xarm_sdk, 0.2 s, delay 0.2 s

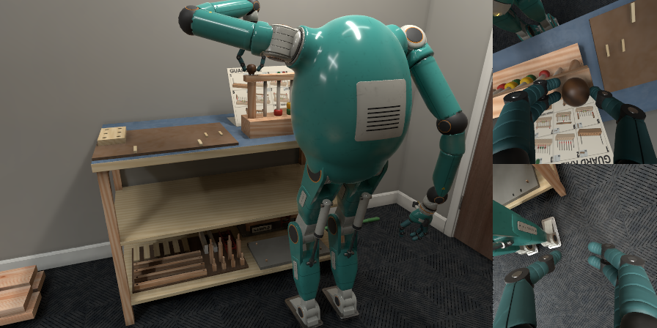R -98 -324 413, 30 13 -94, -24 -95 -21, 39, tips 0 -29 145, 12 28 147, -12 28 147. L 343 228 1093, 0 0 -100, 38 92 -1, 42, tips 0 30 146, 12 -29 146, -12 -29 146. Base. Camera -1053 707 1237, 89 -29 -37, -31 -95 -1
right.set_servo_cartesian([-98.0, -324.2, 413.4, -167.6, -14.7, -17.7])
right.set_gripper_position(266)
right.move_thumb(0.0, -28.8, 145.5)
right.move_index(11.5, 27.7, 146.7)
right.move_middle(-11.5, 27.7, 146.7)
left.set_servo_cartesian([343.2, 227.6, 1092.7, -179.7, -0.1, 157.6])
left.set_gripper_position(285)
left.move_thumb(0.0, 30.4, 145.8)
left.move_index(11.5, -29.3, 146.5)
left.move_middle(-11.5, -28.7, 146.2)
base.move(0.0, 0.0, 0.0)

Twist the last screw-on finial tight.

right.set_servo_cartesian([-97.9, -324.3, 413.4, -167.6, -14.7, -17.7])
right.set_gripper_position(267)
right.move_thumb(0.0, -28.5, 145.2)
right.move_index(11.5, 28.0, 146.2)
right.move_middle(-11.5, 28.0, 146.2)
left.set_servo_cartesian([343.4, 227.6, 1093.4, -179.8, -0.2, 212.4])
left.move_thumb(0.0, 30.2, 145.8)
left.move_index(11.5, -29.7, 146.4)
left.move_middle(-11.5, -28.0, 146.1)
base.move(0.0, 0.2, 0.0)
